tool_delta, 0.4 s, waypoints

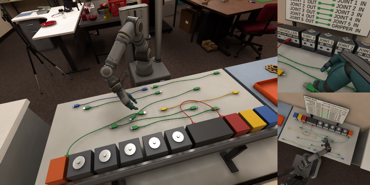R -62 527 410, 57 82 6, 11 -1 -99, 15, tips 13 20 104, 13 59 106, 6 36 62. Base. Camera 611, -7 72 69, 100 9 0

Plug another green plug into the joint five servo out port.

R473501563500489502499t500500500i501500500m500500500 B500500500
